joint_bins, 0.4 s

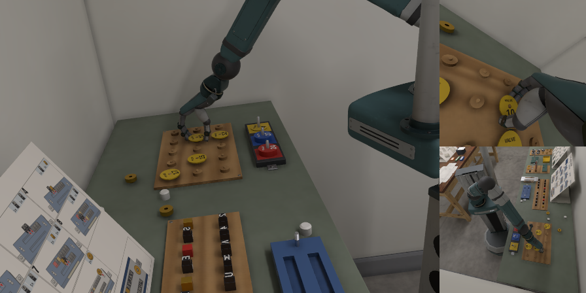R joints -42 46 98 -1 0, 515 426 23, 0 0 -100, 75 67 0, 45, tips 15 16 124, 21 76 125, 4 76 125. Torso joints 683. Base. Camera -568 743 508, 85 -30 -42, -38 -92 -11

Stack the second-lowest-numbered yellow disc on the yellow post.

129 114 134 137 127 77 128 130 127 128 125 128 128 125 128 128 128 128 128
